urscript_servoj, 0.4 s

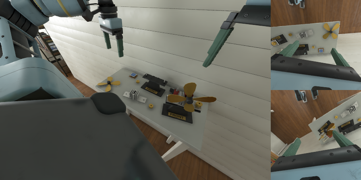R joints 155 1 -84 74 -58 104 -101, 429 56 1162, 0 0 -100, 0 100 0, 110. L joints 40 111 13 108 117 -103 22, 366 474 1092, 0 0 -100, 0 100 0, 110. Torso joints 357. Base. Head 53 45. Camera 180 65 1260, 43 56 -71, 80 -60 0
servoj([2.7086, 0.0172, -1.4748, 1.2884, -1.0058, 1.8153, -1.7683]) # right
rq_move(0) # right
servoj([0.6964, 1.9333, 0.2216, 1.8904, 2.0462, -1.8043, 0.3881]) # left
rq_move(0) # left
set_torso([0.357])
set_base([0.000, 0.000, 0.0000])
set_head([0.9215, 0.7876])

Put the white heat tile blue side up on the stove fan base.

servoj([0.7163, 1.9192, 0.2038, 1.8877, 2.0351, -1.8055, 0.4143]) # left
